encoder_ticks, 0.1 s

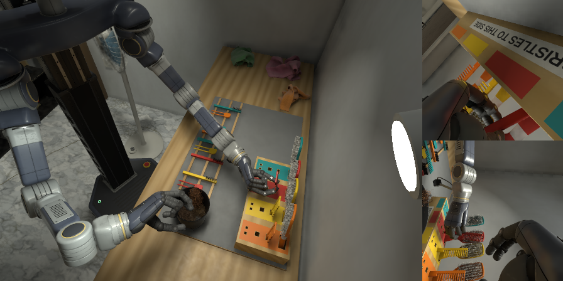R joints 28 47 -29 73 94 -74 -116, 625 -96 252, 72 51 -47, -37 86 35, 34, tips 15 22 124, 23 71 125, 6 71 125, -10 41 66, -21 39 60. L joints 33 36 -54 68 -8 -10 -65, 733 214 133, 90 43 2, -42 87 24, 11, tips 15 -34 125, 22 -60 126, 5 -60 125, -10 -40 66, -22 -39 60. Torso joints 581. Base. Camera 815 -242 850, -40 49 -78, 75 66 4
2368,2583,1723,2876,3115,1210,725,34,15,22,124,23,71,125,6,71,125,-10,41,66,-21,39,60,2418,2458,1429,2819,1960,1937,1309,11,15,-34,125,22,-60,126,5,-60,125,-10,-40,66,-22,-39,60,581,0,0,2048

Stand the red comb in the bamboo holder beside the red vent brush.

2368,2583,1723,2876,3115,1210,725,34,15,22,124,23,71,125,6,71,125,-10,41,65,-21,39,60,2409,2448,1442,2821,1948,1937,1309,0,15,-52,119,21,-51,123,5,-53,123,-10,-40,66,-21,-39,60,581,0,0,2048
